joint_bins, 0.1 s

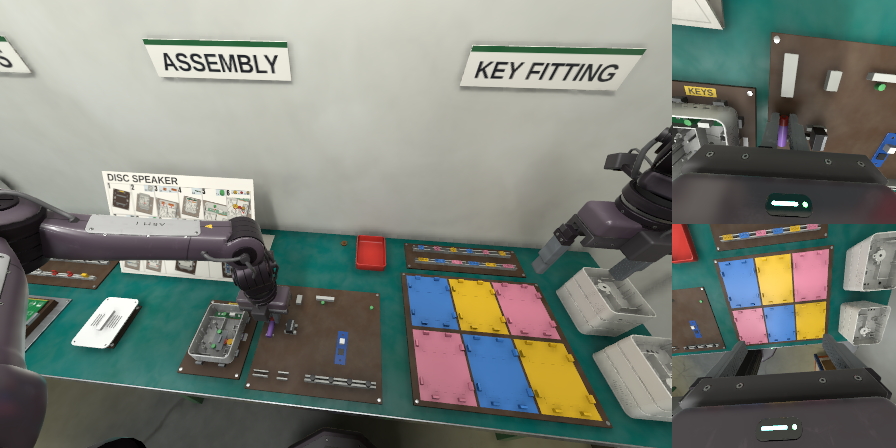R joints -11 132 16 114 -72 38 130, 413 -357 305, 0 0 -100, 0 -100 0, 110. L joints 91 47 -118 111 -64 -9 -27, 402 200 18, 0 -1 -100, 2 -100 1, 13. Torso joints 739. Base. Camera 136 8 646, 70 8 -71, 11 -99 0

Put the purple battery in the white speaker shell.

128 128 128 128 128 128 128 255 133 130 127 131 126 131 129 22 128 128 128 128
